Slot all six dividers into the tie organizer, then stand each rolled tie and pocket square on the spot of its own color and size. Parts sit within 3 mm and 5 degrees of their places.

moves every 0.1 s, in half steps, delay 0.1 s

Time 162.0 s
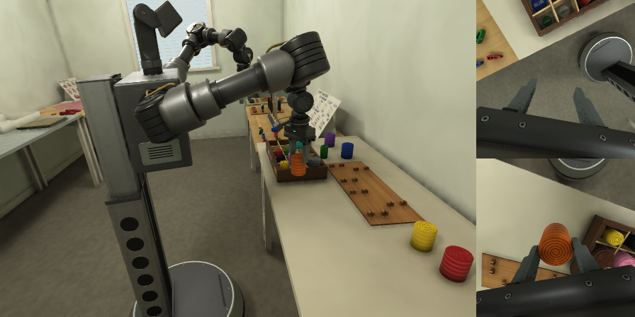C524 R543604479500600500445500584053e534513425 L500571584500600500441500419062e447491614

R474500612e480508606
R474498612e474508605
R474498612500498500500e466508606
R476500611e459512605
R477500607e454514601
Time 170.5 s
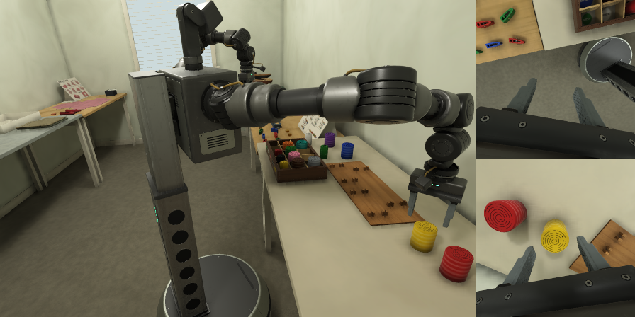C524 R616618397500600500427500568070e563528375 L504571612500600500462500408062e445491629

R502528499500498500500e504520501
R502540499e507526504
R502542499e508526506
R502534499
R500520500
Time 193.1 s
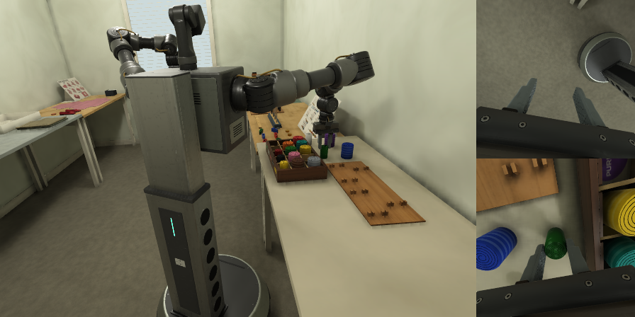C524 R593628556500600500400500494035e601530502 L410571620500600500528500404062e353491596

R488420503e494450493
R471408508e489446499
R444416522e483454520
R421440531e476462540
R405466538e470472556
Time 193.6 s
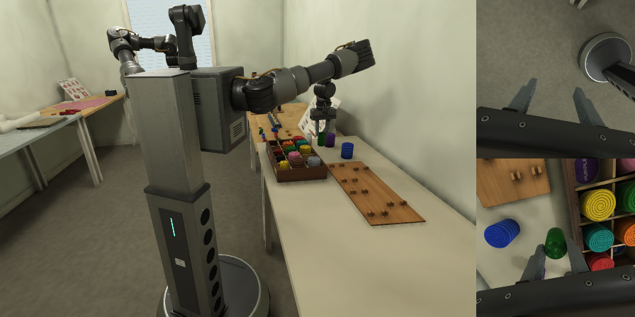C524 R585609559500600500400500494035e598518504 L410571620500600500528500404062e353491596

R398486542
R393498541
R391500542500502500500
R393500541
R394500543e444494579
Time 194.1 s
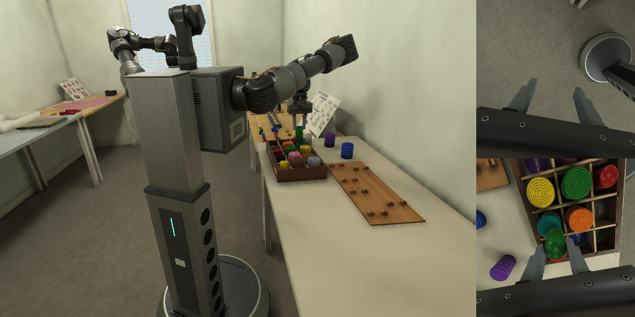C524 R558606569501600500400501495035e587515523 L410571620500600500528500404062e354491596

R396506542e440496575
R401512539e439504572
R425524528
R455530517
R481522507
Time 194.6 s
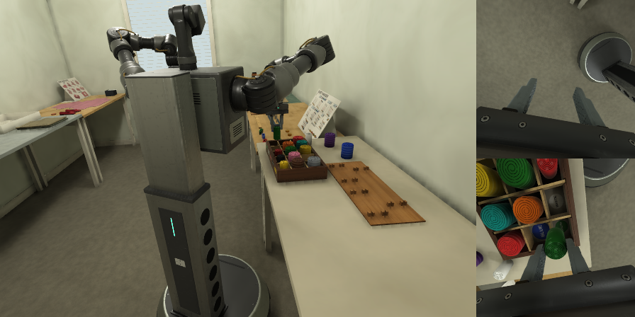C524 R535609578501600500400501495035e574517539 L409571620500600500528500404062e354491596

R496508501
hold
hold
R500500500
R500508500
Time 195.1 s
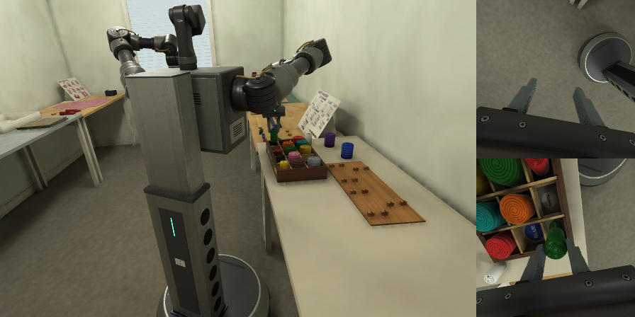C524 R534611579500600500400500495035e574518540 L410571620500600500528500404062e354491596

R502524499
R501540498
R499552498
R500552500
R500544500
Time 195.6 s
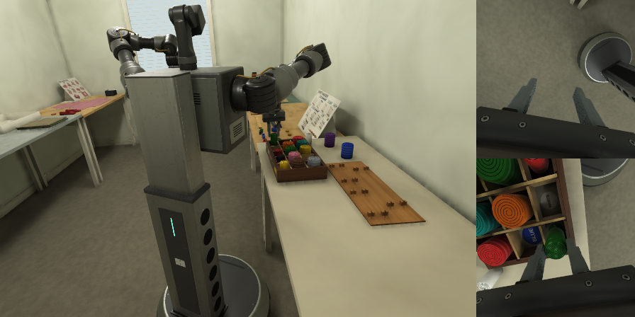C524 R534620578500600500400500495035e574526542 L410571620500600500528500404062e353491596

R500530500
R500518500
R500508500500500500510
R500502500500500500509
hold
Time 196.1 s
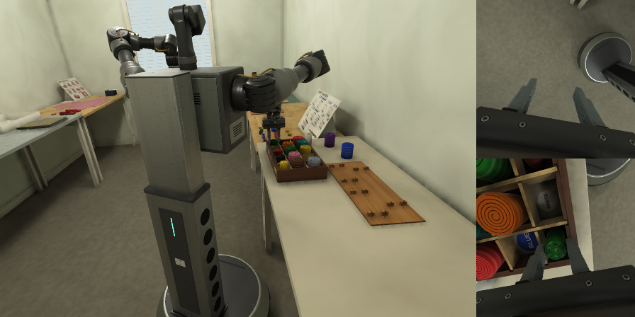C524 R534625579500600500400500495035e574529542 L410571620500600500528500404062e353491596

hold
hold
hold
R499498498
hold
hold
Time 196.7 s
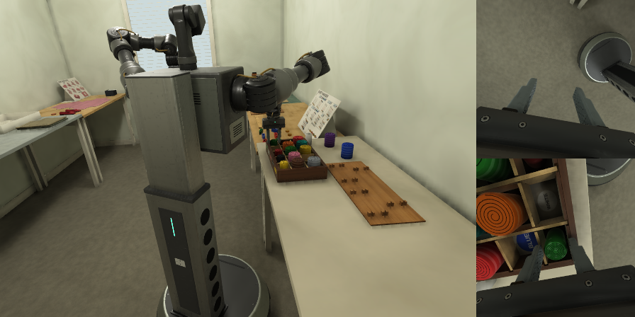C524 R534626578500600500400500495044e574529542 L410571620500600500528500404062e353491596

hold
R500476500
R505450503501502502500
R527434513501508502500e510450478
R555438524500514500500
R581460537500522500500
